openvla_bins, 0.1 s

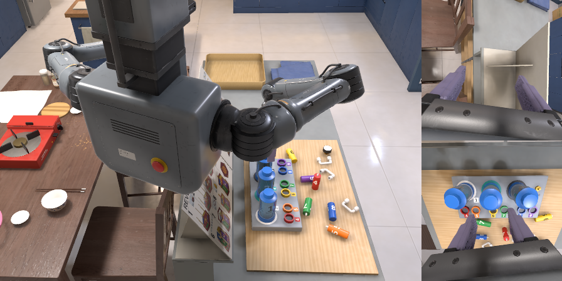R 227 49 1497, 2 76 65, -13 -64 76, 59. L -167 -258 1713, 44 37 82, 90 -15 -41, 94. Base. Camera 1304, -2 -76 -65

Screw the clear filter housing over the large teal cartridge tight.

128 136 135 128 126 125 153 128 128 128 128 128 128 255 128 128 128
